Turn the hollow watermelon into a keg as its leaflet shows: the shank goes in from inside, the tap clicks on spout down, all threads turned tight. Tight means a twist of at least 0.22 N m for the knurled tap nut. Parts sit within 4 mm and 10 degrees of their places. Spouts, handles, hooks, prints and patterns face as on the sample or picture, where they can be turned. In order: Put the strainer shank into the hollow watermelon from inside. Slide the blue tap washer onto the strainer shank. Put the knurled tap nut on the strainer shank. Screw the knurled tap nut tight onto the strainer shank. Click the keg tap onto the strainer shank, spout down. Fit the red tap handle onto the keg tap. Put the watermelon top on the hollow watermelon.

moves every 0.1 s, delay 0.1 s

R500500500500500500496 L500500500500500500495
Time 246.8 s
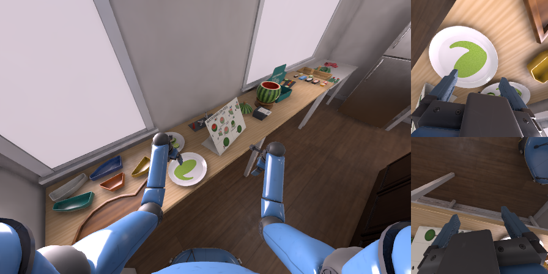C546 R579681362494597522449516416094e565652276 L453682372506599514403503525094e449648287

R505496499501501499500 L506501498503501500500
R512490498503503498486 L515503496507503500485
R521481495506505497500 L525506492511505500500
R531473493508507496477 L534507488514507500480
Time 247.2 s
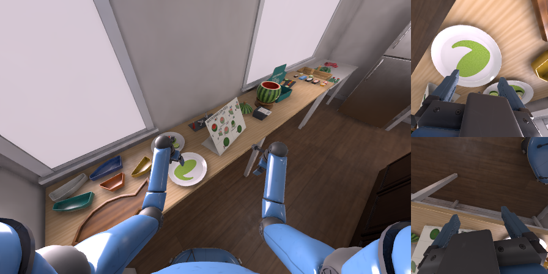C546 R583678361497597526446520418087e565653275 L458683370507598521404501528081e450650283

R537468491509509496500 L539507484515509500500
R538467491509509495490 L541507482516509500489
R538466491508510494500 L542507481515510499500
R537466491508510494490 L543507481514511498495
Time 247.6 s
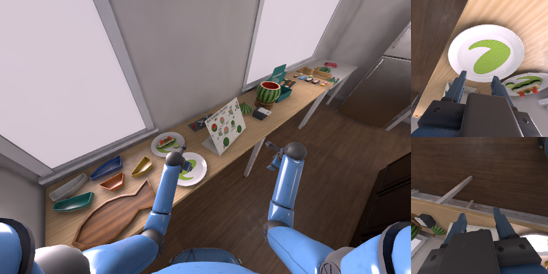C546 R599664358508592538438535429061e568653273 L475686364511590542409493540058e453656267

R537466491508509494500 L537506483512510498500
R537466490507509494491 L528504486508508498500
R537466488507510494500 L517502492504505499500
R536467488507510494496 L507501497
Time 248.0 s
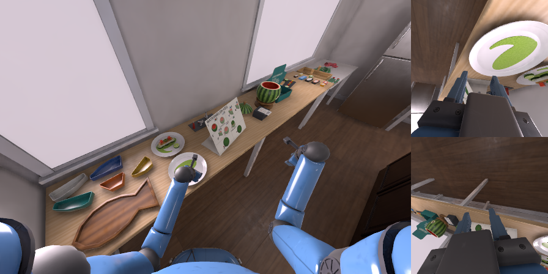C546 R616649353522586547433548444042e573652273 L490688357519582553414488550052e452659253

R530472491505508495500
R521479493503506496500
R512487496502503497500
R504495498501501499500
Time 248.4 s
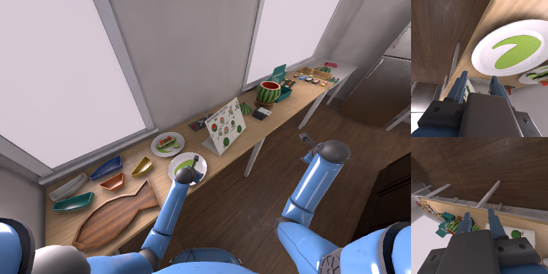C546 R627638349533580550431556455038e578650275 L491688356520582553415488551052e452659252

hold
R500500500
hold
R500497500 L500497500
R500490500e500491500 L500490500e500491499
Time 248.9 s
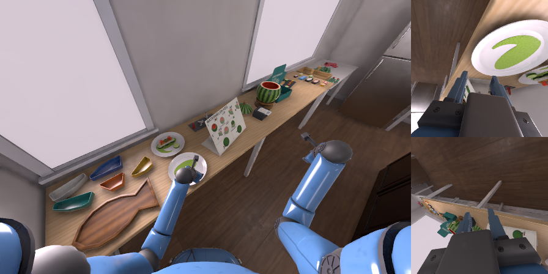C546 R628637349533580550431557456038e579650275 L491688356520582553415488551052e452659252

R500482500e500482500 L500482500e499482499
R499478500e500478500 L499478500e500478499
R499479499e500479500 L499479499e500479499
R500483499e499482498 L500483500e499481498
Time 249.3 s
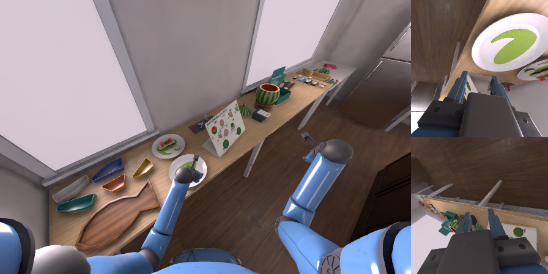C546 R628637349533580550431557456038e579651276 L491688356520582553415488551052e452660252

R500492500e499490498 L500492500e499489498
hold
hold
hold
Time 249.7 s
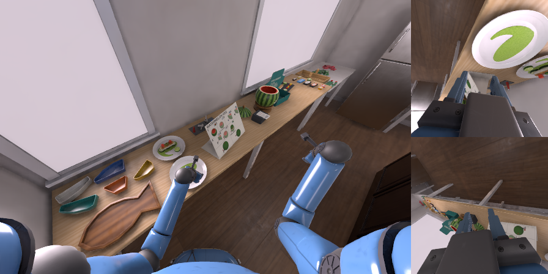C546 R628638349533580550431557456038e578650275 L491689356520582553415488551052e452659252

hold
hold
R500499499 B501498503
B502495508
B503490516
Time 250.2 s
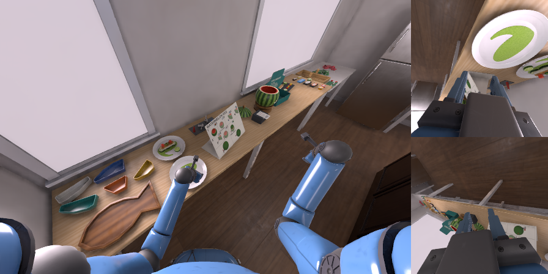C546 R628637349533580550431557456038e579650276 L491689356520582553415488551052e452659252

B505486523
L502500500501500500500 B507482530
B509478536
B510474542
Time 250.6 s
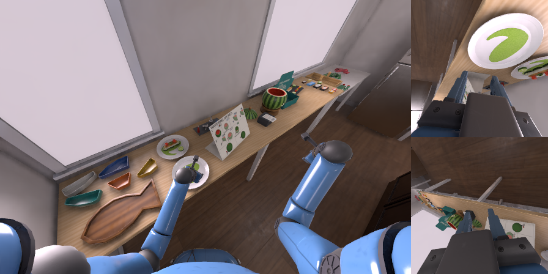C546 R628637349534580550431557456038e579650277 L491688356520582554415488551052e453659252

B511470548
B513467554
B515465559
B516462563
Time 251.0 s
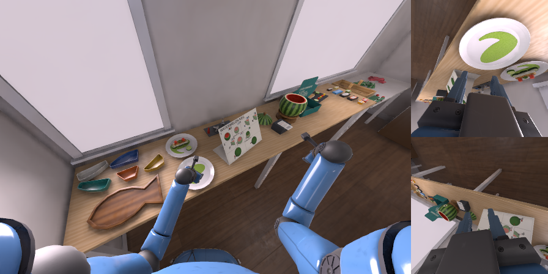C546 R628637349534580550431557456038e579650276 L491688356520582554415487551052e452659252

B517459568
B518457572
B519456575
L500500501 B520454578
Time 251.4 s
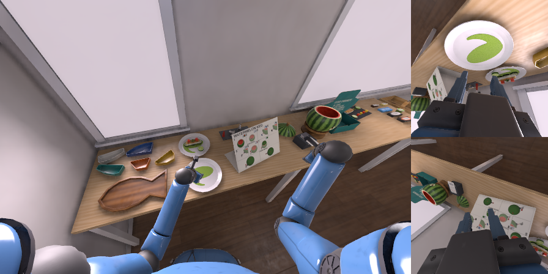C546 R628637349533580550431557456038e578650276 L491688356520582554415487551052e452659252

B520452579
B520451580
B521451581
B521452582
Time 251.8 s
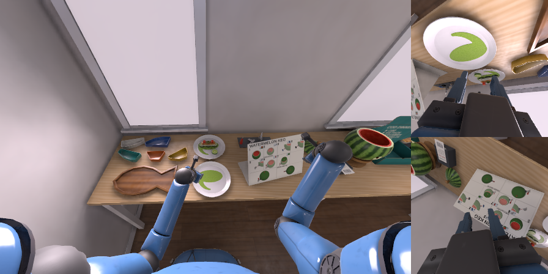C546 R628637349533580550431557456038e578650276 L491688356520582554415487551052e452659252

B521452582
B521452580
B520453579
B519454577
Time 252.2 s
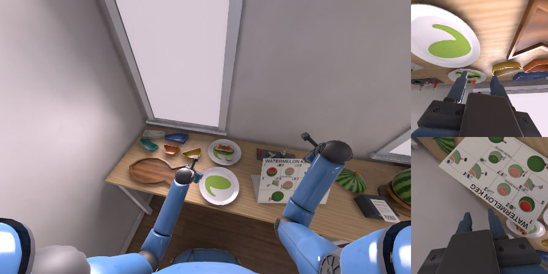C546 R628637349533580550431557456038e578650276 L491688356520582554415487551052e451659252

B518456573
B518458569
B517461566
B515463562
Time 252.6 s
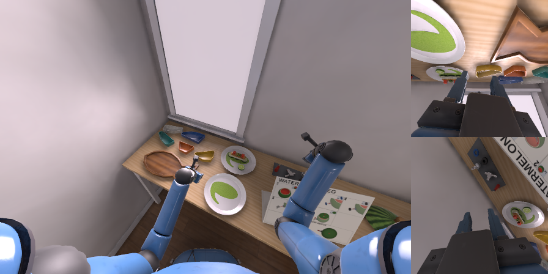C546 R628638349533580550430557456038e578650276 L491688356520582554415487551052e451659252

B514466557
B512469552
B511472546
B509476539
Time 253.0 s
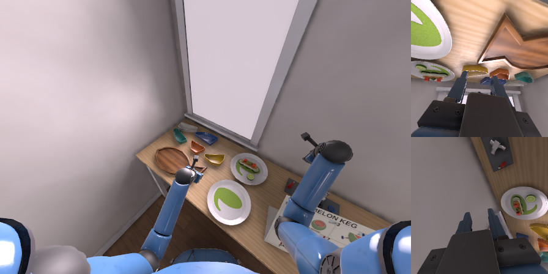C546 R628638349533580550431557456038e578650275 L491689356520582554415487551052e451659251

B507480532
B506484526
B504488520
B503492513
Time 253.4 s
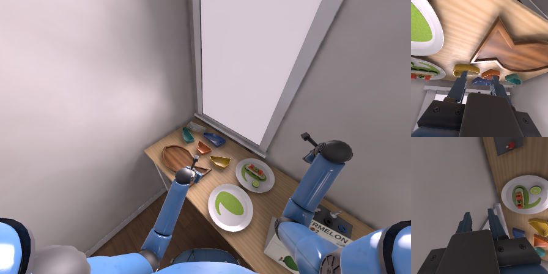C546 R628638349533580550430557456038e578650276 L491689356520582554415487551052e452659251

B501497506
hold
hold
hold
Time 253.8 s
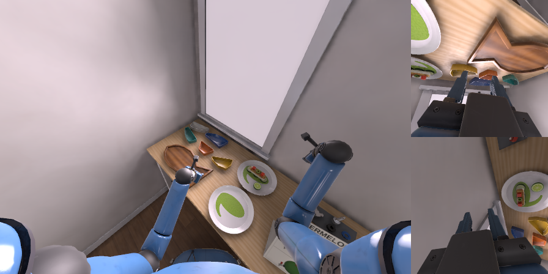C546 R628638349533580550431557456038e578650275 L491689356520582554415487551052e451659251

hold
hold
R508508496497502501500 L508502500499506501500
R516516490493503502500 L516504500499512502500
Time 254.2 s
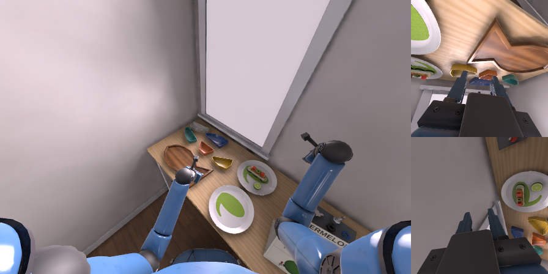C546 R628637349534580550431557456038e579650275 L491688356520582554415487551052e452659252

R524525483489505502500 L520505500499516502500
R531532478486507503500 L522505500499518502500
R534535476485507504500 L522506499499518502500
R535536476485507504500 L523506499499518502500
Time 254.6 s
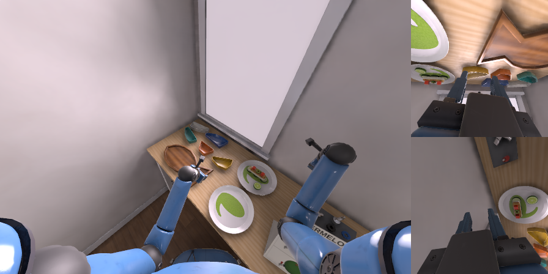C546 R638648342533588534425547453038e582650275 L499691356529583547429486569052e453658256

R534536475485507503500 L523505499500518501500
R534536475485506503500 L522505499500519501500
R533535475485505503500 L522505498500519501500
R532535474486504503500 L522505498500518500500
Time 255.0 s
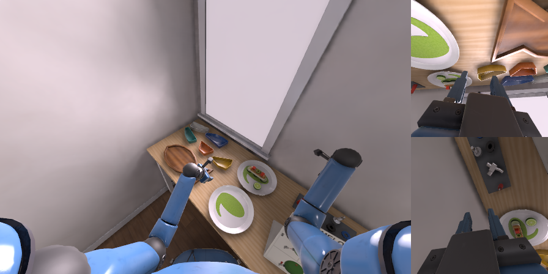C546 R653665331530595509418531452038e587648275 L509693356539585537452484586052e456657261

R532535474486503503500 L522505498500518499500
R531536474486502503500 L523505498500518499500
R531535474487501502500 L523505498500518499500
R530534473487499502500 L522504498501519498500
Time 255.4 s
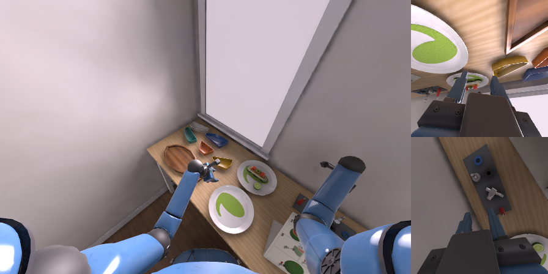C546 R668681319525596487414515451038e595644276 L519696355548584525478484596052e459655268

R525530475488498501500 L521503497501519498500
R520525479491498500500 L521503496500517498500
R514517485494498500500 L519503497500516497500
R509510491496498500500 L515502497500514497500
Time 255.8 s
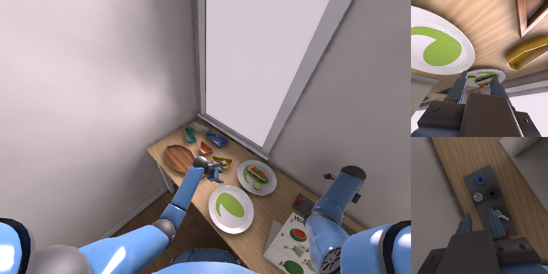C546 R679695308523593470415504448038e602639277 L529698354555583511505484599052e463652275

R508510491497498500500 L509501498500508498500
R508512489497498500500
R506507493498498500500
R502501498499499500500
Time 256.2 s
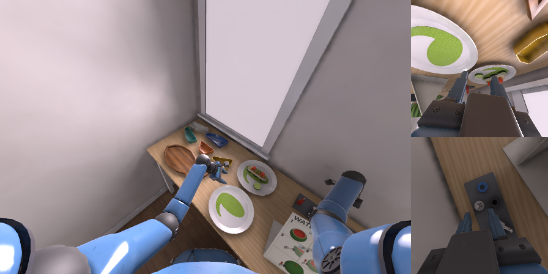C546 R683700303523591465416500445038e605637277 L534699353558581503518483597052e465650279

hold
hold
hold
hold
